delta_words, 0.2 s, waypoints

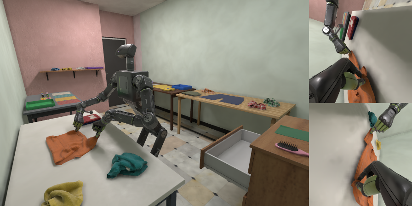R -683 560 1183, -41 86 -31, 61 1 -79, 0, tips 16 40 123, 17 54 124, 6 45 63, -10 43 56, -22 41 51. L -443 530 1018, -40 86 -33, 61 -1 -79, 0, tips 15 -40 125, 16 -55 126, 6 -44 63, -10 -40 57, -21 -41 52. Base. Camera 1370, -1 27 96, 100 2 0

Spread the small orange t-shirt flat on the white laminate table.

R left 4 up 7 near 3 tipaway 1 tipright 2 open 1t504533483i506469481m500500500r500500500l501499501 L left 8 up 19 near 7 tipaway 2 tipright 1 open 1t506459476i510542474m500499500r500500500l500500501 B499500500
